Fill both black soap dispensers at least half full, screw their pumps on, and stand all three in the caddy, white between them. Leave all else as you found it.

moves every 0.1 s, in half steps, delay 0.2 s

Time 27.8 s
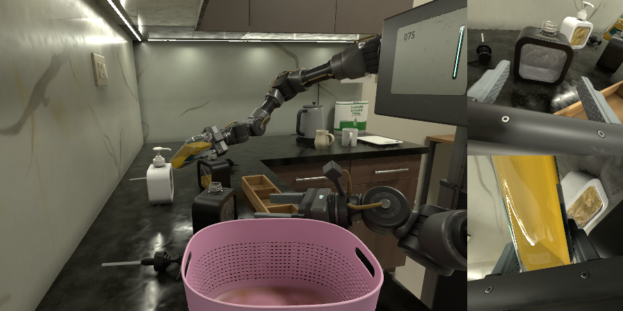C514 R462554475419517443543582463054e557502542 L516563378410514541542500591090e579530293

R502496498502500502500
R502496500502500502500
hold
hold
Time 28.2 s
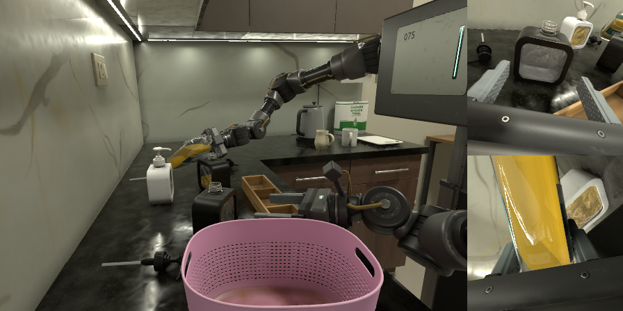C514 R462555472419516444539586467054e555503540 L516564378410514541542500591090e579530293

hold
hold
hold
R504494500
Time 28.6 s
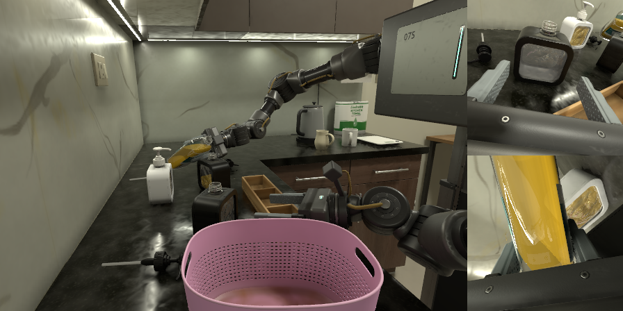C514 R462555472419516444539586468054e555503540 L516564378410514541542500591090e579530293

hold
hold
hold
R498496502507502509500
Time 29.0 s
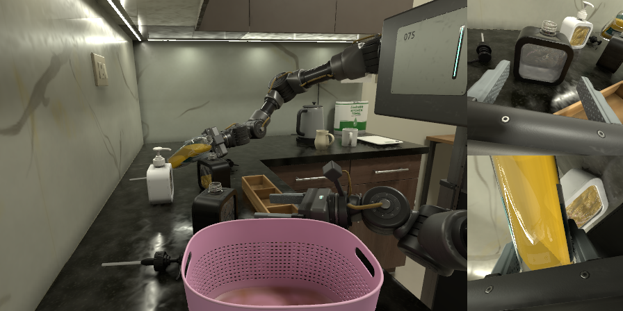C514 R462555472419516444539586468054e555503540 L516564378410514541542500591090e579530293

R494496505516502517500
R494494505522500524500
R494490505525500530500
R496488504525500532500
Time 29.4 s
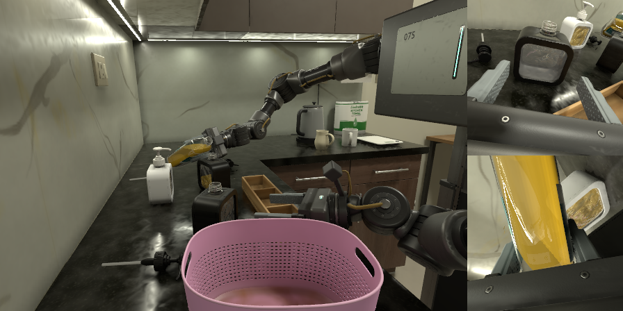C514 R461555472417514446534589471054e555504540 L516563378410514541542500591090e579530293

R496486502525500530500
R500482500520500526500
R500480500516500521500e493496495
R502482500511500515500
